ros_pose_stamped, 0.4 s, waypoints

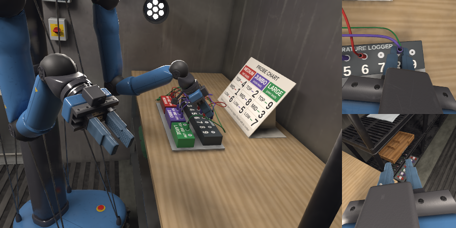R 524 -353 309, 89 -28 -37, -30 -95 0, 27. L 556 264 120, 61 23 -76, 35 -94 0, 10. Base. Camera 752 -704 581, -32 84 -44, 91 40 10
right_pose: {position: {x: 0.5237, y: -0.3527, z: 0.3087}, orientation: {x: 0.817, y: -0.123, z: 0.556, w: 0.086}}
right_gripper: {position: 0.0271}
left_pose: {position: {x: 0.5565, y: 0.2636, z: 0.1202}, orientation: {x: -0.923, y: -0.167, z: -0.342, w: 0.061}}
left_gripper: {position: 0.0105}
base: {forward: 0.0000, left: 0.0000, turn_left: 0.000}

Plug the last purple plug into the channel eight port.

right_pose: {position: {x: 0.5238, y: -0.3528, z: 0.3085}, orientation: {x: 0.817, y: -0.123, z: 0.556, w: 0.086}}
left_pose: {position: {x: 0.5565, y: 0.2628, z: 0.1008}, orientation: {x: -0.923, y: -0.167, z: -0.342, w: 0.061}}
left_gripper: {position: 0.0004}
base: {forward: 0.0001, left: -0.0001, turn_left: 0.000}
